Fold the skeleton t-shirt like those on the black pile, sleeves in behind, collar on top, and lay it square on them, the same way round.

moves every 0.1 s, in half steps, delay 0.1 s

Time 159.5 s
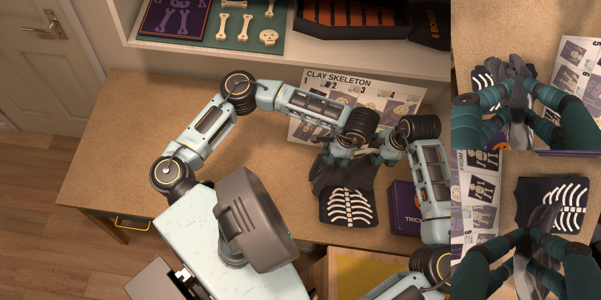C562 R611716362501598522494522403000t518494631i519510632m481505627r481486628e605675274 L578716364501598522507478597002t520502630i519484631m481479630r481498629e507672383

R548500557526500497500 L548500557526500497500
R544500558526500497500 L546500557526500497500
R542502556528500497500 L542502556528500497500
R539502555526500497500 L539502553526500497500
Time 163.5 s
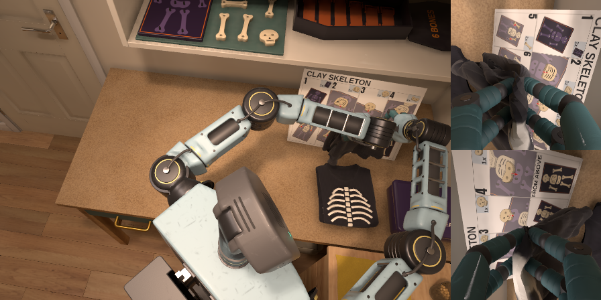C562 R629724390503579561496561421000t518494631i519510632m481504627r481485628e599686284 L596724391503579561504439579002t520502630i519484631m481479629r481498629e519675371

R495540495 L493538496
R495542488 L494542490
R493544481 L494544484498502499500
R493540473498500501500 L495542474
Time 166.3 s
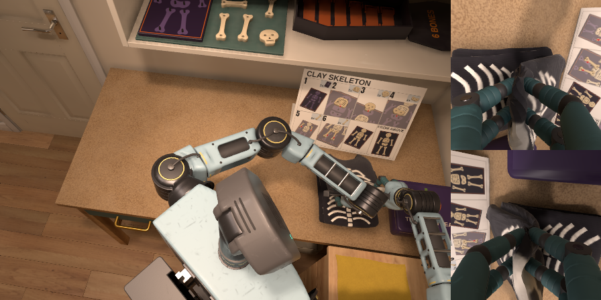C562 R626755347502587549495549413000t518494631i519510632m481504627r481485628e613697245 L594755349503587548505452587002t520502630i519484631m481479629r481498629e527690360

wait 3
R498498501
R497498503
hold
R498498501
hold
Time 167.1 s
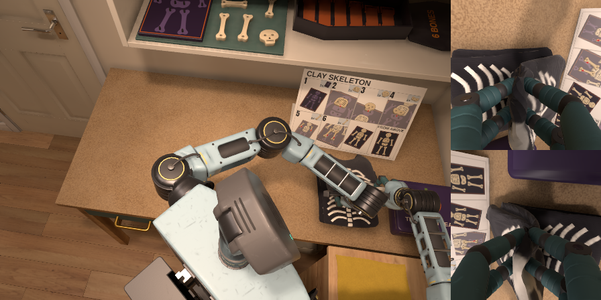C562 R626755347502587549495549413000t518494631i519510632m481504627r481485628e613697245 L594755349503587549505451587002t520502630i519484631m481479629r481498629e527690360

hold
R495504495 L495504495
R495510488499500498500 L494512490498500499500
R491520481496500499500 L492520483
R491528474 L490526476496500501500
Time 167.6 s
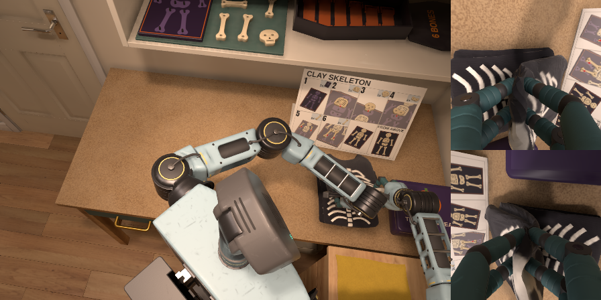C562 R626756346503588548495548413000t518494631i519510632m481504627r481485628e613697245 L593756348503588548504452588002t520502630i519484631m481479629r481498629e527691359

R490534470494500498500 L488532470496500501500
R489538466494500500500 L489538466494500500500
R489540464494500500500e500504485 L488542463494500500500
R489542464494500500500 L489544464494500500500
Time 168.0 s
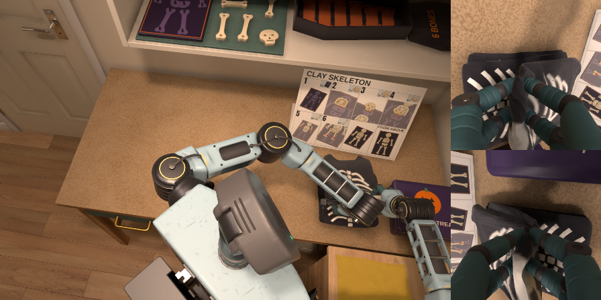C562 R625762341503589546495546411000t518494631i519510632m481504627r481485628e613699242 L592762343502589546505454589002t520502630i519484631m481479629r481498629e528693358

R489542464494500500500 L489542466494500500500
R493540467494500500500 L491540466494500500500
R494536471494500500500 L494534471494500498500
R496530476 L496530476494500498500
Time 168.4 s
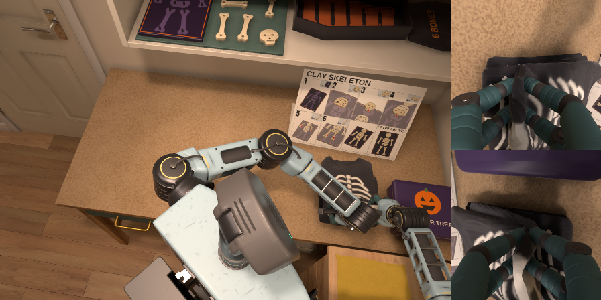C562 R624769336502590543495543410000t518494631i519510632m481504627r481485628e612699239 L591769337502590543504457590002t520502630i519484631m481479629r481498629e528698355

R497522482496500501500 L497522482
R497516487 L497516487
R498510491498500499500 L498510491
hold
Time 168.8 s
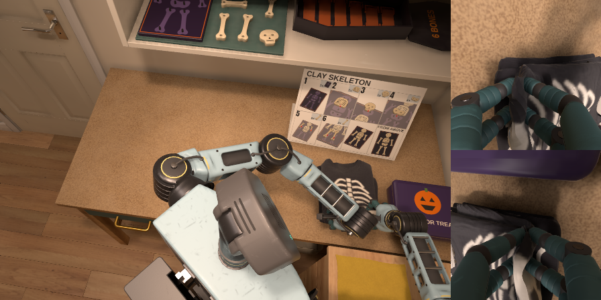C562 R624773333502591541495541409000t518494631i519510632m481504627r481485628e612700238 L591773335502591541504459591002t520502630i519484631m481479629r481498629e529700353

hold
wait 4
R497500497 L497500497499502502500
R497504495 L498502493498502501500
R498506491 L498504491
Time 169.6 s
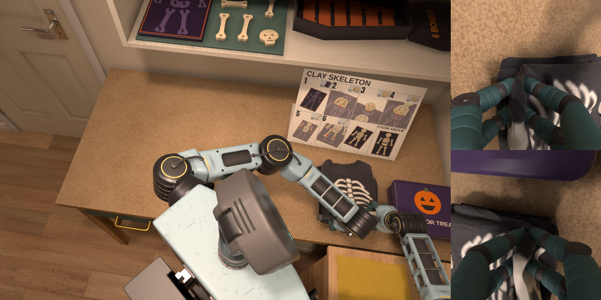C562 R624773332502591541496541409000t518494631i519510632m481504627r481485628e612701237 L591773334502591541504459591002t520502630i519484631m481479629r481498629e529701352

R500506492 L499504489
R500504492 L498504491
R500502492 L498504493
hold
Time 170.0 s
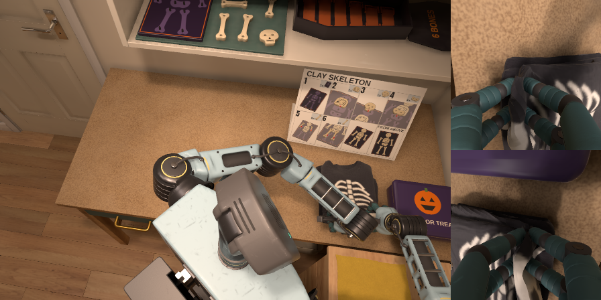C562 R624774331502591541496541409000t518494631i519510632m481504627r481485628e612701236 L591774333502592540505460591002t520502630i519484631m481479630r481498629e529701351

hold
R498500499
L496500499
hold
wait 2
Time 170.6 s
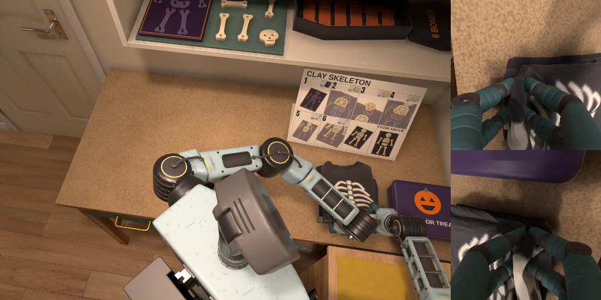C562 R624775330502591541496541409000t518494631i519510632m481504627r481485628e612701236 L591774332502592540505460591002t520502630i519484631m481479630r481498629e529701351

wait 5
Rt501530479i500457466m500472478r500531480 L498500499t499475482i500542470m500538478r500468470
R498498499499500502500t501516489i500472482m500485490r500519490 L498500499502500499500t499490492i500529484m500526489r500483486
Rt501491499i500501497m500510502r500498501 Lt499514500i500503497m500505499r500513500
Rt501477500i500520499m500525504r500485503 Lt499527501i500486500m500491501r500531502
R496496499t501475500i500524500m500527504r500482503 L498496499500500500500t499528502i500482501m500488502r500532502
R497494497m500521502 L496494499t499520501i500482502m500487502r500527501
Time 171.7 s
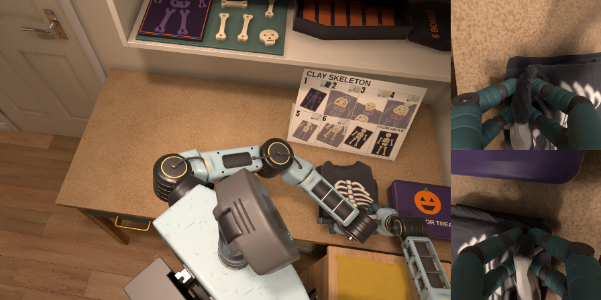C562 R624775330501591541495541409012t519485631i519513630m481513629r481483629e612701236 L591775332502591541505459591014t519515630i519484630m481480629r481510629e529701350

R497490497t500494500i500509501m500509501r500493501 L497492497t500507500i500492500m500494500r500511500
R497490495i500502500m500502500r500499500 L497490495t500499500i500498500m500499500r500502500
R496488491498500499500t500502500 L496488491498500499500t500499500i500502500m500502500
R496484486496500499500m500499500 L497484487496500501500t500495499i500510498m500510498r500491499
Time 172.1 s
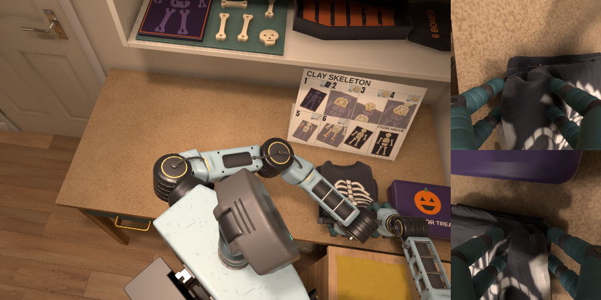C562 R624774330501591541495541409047t519468631i519531631m481532631r481469631e612701235 L591774331502591541505459591048t518532631i519469631m481469631r481533631e529701350

R497480482492500500500t500501500 L497480482492500500500t500490498i500517496m500517496r500484497
R496476478490500499500 L496476478490500499500t500500501i500498500m500498500r500500501
R496470478487500501500 L496470478487500501500t500503501r500505501
R495462482487500501500 L495462482487500501500t500505501m500490502
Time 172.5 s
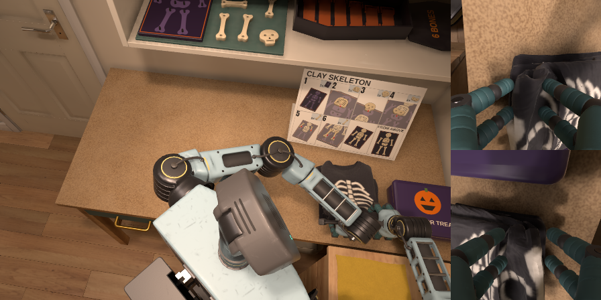C562 R624771327502593537495538407045t519470631i519531631m481531631r481469631e612699234 L591771329502593538505462592030t518525630i519479629m481479629r481523630e529700351

R495450488485500500500 L495450488485500500500
R495440495484500500500 L495440495485500500500
R495428505483500501500 L495430505483500501500
R494420513481500501500 L494420513481500501500
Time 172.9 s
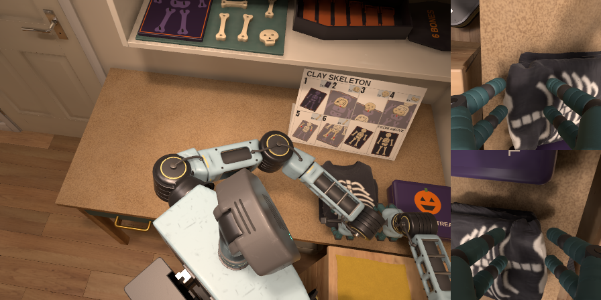C562 R624764325502595530495530405045t519470631i519531631m481531631r481469631e613696234 L591764326502595530505469595044t518530631i519470631m481470631r481530631e529697354

R496414522481500501500 L495414524481500501500
R496410530481500501500 L495412532481500501500
R495414538483500501500 L495416538483500501500
R495422540485500500500 L495422540485500500500
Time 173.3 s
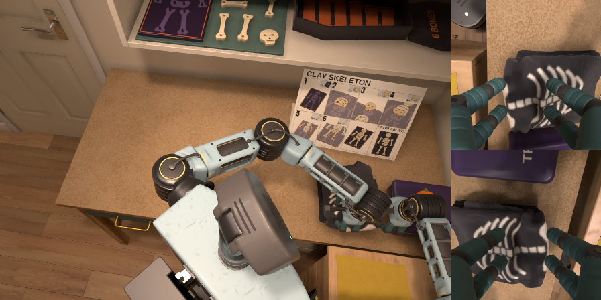C562 R624751327501598521495521402045t519470631i519531631m481531631r481469631e614691240 L591751329501598520505480598045t518530631i519470631m481470631r481530631e526692361

R495436538488500499500 L496436536489500501500
R495450532492500500500 L496452530494500500500
R495470519 L495472519496500501500
L497484510
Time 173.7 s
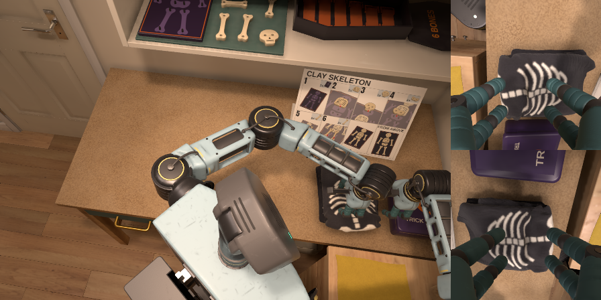C562 R623740333500599513495513401045t519470631i519531631m481531631r481469631e613687250 L590740335501599513505487599045t518530631i519470631m481470631r481530631e524687366

L497494503
hold
hold
hold
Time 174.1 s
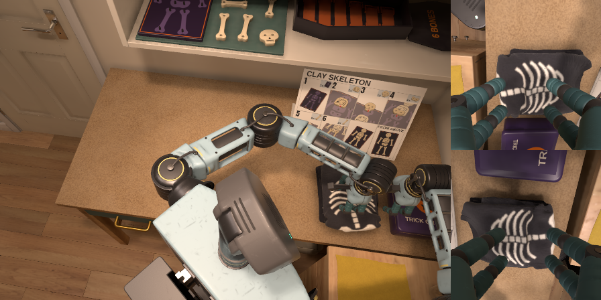C562 R623738334500599512494512401045t519470631i519531631m481531631r481469631e613686252 L590738336501599512505488599045t518530631i519470631m481470631r481530631e523687367

hold
L496500501
hold
hold
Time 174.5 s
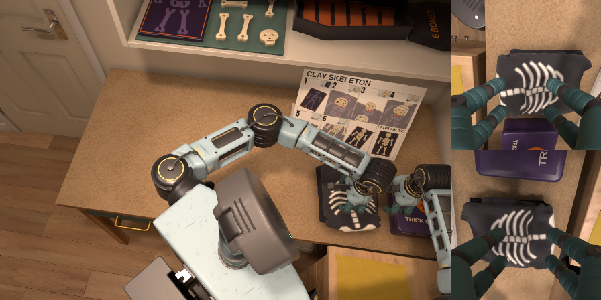C562 R623738335500599512495512401045t519470631i519531631m481531631r481469631e613686252 L590738336501599512505488599045t518530631i519470631m481470631r481530631e523687367

hold
hold
hold
hold
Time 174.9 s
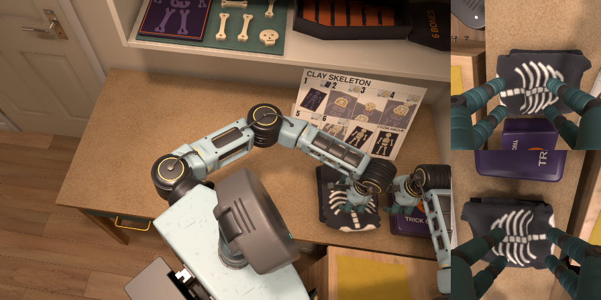C562 R623738334500599512495512401045t519470631i519531631m481531631r481469631e613686252 L590738336501599512505488599045t518530631i519470631m481470631r481530631e523687367

done
